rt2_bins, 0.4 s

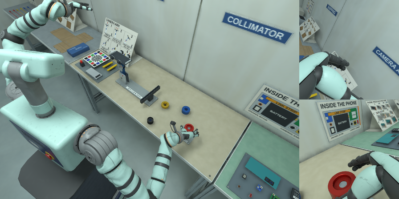R 451 -488 93, 81 17 -56, 20 -98 0, 79, tips 14 -7 104, 18 85 106, 4 85 105. L 557 209 594, 77 -57 -27, -55 -82 16, 81, tips 13 10 103, 18 -89 104, 3 -89 105. Base. Camera -81 -520 955, 55 31 -78, 49 -87 0

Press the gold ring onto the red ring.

0 137 159 152 128 131 138 6 127 128 128 128 128 128 128 128 128 128 128 128 128 128 128 0 128 128 128 128 128 128 128 128 128 128 128 128
